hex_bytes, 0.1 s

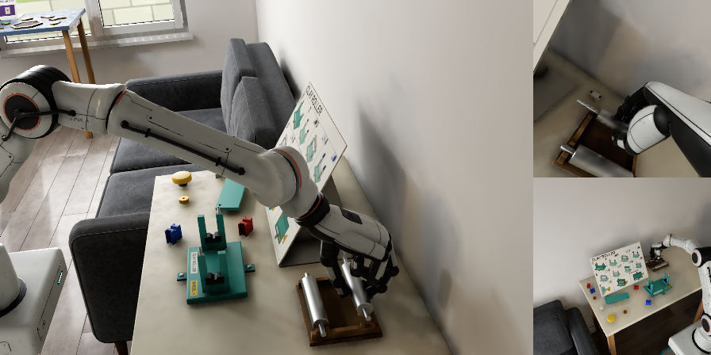R 115 679 876, 0 100 0, 99 0 10, 23, tips 21 43 176, 34 87 178, 9 88 178, -14 61 79, -31 60 72. Base. Camera 730, -3 45 89, 100 8 0

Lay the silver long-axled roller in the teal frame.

83D7977637F87FC8A4F1180080080080080080080880C80C800800800800800800800800800
